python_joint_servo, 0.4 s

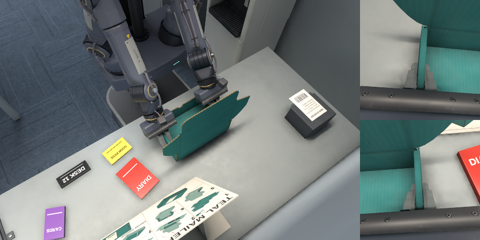R joints -34 31 -41 119 -121 0 119, 520 -221 785, 59 -2 -81, -2 -100 1, 10. L joints -66 53 -47 107 -4 9 35, 522 4 787, 60 -1 -80, -2 -100 -1, 9. Torso joints 360. Base. Camera 857 -425 1689, -39 29 -88, 59 81 1
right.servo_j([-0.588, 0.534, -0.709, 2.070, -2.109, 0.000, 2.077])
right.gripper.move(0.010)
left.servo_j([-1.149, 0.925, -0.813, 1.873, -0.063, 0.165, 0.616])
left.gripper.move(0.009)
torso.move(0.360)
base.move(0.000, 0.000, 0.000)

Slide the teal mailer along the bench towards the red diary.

right.servo_j([-0.531, 0.519, -0.637, 2.070, -2.123, 0.033, 2.070])
right.gripper.move(0.026)
left.servo_j([-1.162, 0.939, -0.822, 1.874, -0.059, 0.155, 0.625])
left.gripper.move(0.026)
